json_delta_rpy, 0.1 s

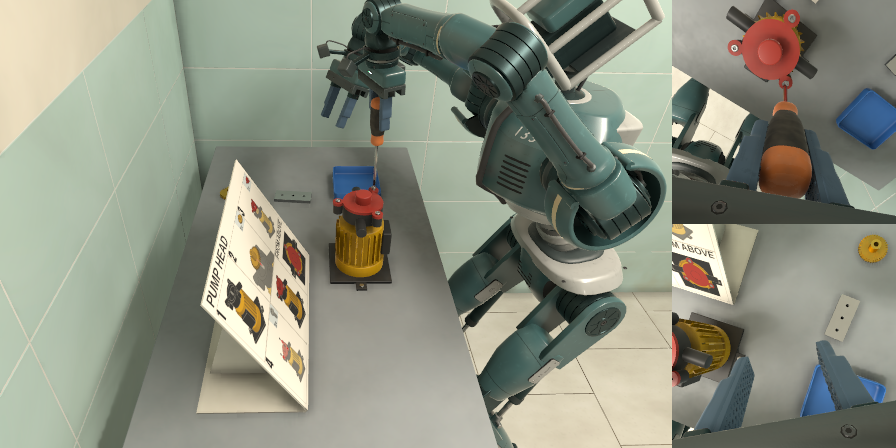R 404 -286 280, 39 15 -91, 35 -94 0, 56. L 344 -118 346, -6 -2 -100, 21 -98 1, 29. Base. Camera 644 824 808, -18 -78 -59, -98 20 3

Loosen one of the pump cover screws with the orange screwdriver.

{"left": {"position": {"x": 0.6, "y": 0.2, "z": 0.1}, "rotation": {"roll": 0.1, "pitch": -0.2, "yaw": -12.8}, "grip": 0.00}}
